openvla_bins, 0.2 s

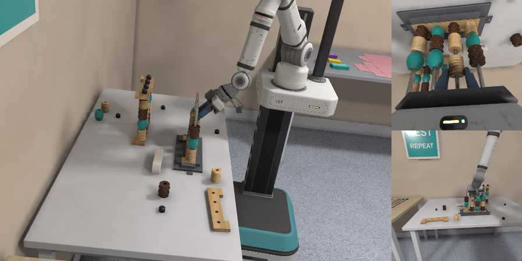R 4 -59 1696, -76 58 30, 0 46 -89, 37. Base. Camera 916, 12 -88 -46

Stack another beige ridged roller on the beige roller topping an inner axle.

129 128 128 128 128 128 132 128 128 128
